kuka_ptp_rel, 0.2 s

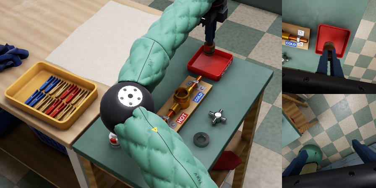R joints -14 123 23 94 122 -94 16, 674 -587 294, 0 0 -100, 0 -100 0, 110. L joints 106 3 -93 72 106 -93 87, 810 -225 138, 0 0 -100, 31 -95 -1, 8. Torso joints 479. Base. Camera 125 490 943, 58 -36 -73, -60 -80 -8

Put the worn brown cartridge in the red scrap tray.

R: PTP_REL {A1 0.05, A2 0.04, A3 0.02, A4 0.10, A5 0.00, A6 0.01, A7 0.10}
L: PTP_REL {A1 -0.86, A2 -0.55, A3 -0.70, A4 -0.37, A5 -0.55, A6 1.04, A7 -0.03}
L: GRIP(0.0)
